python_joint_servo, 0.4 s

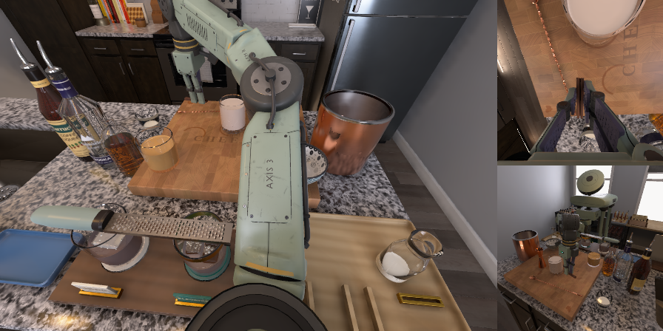R joints 7 117 -94 51 109 -99 -37, 840 223 129, 11 0 -99, -98 14 -11, 11. Torso joints 609. Base. Head 5 45. Camera 237 7 428, 71 6 -71, 9 -100 0
arm.servo_j([0.122, 2.041, -1.639, 0.895, 1.904, -1.734, -0.638])
arm.gripper.move(0.011)
torso.move(0.609)
base.move(0.000, 0.000, 0.000)
head.move(0.088, 0.784)

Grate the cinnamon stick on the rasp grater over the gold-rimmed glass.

arm.servo_j([0.096, 2.116, -1.612, 0.834, 1.898, -1.793, -0.658])
arm.gripper.move(0.000)
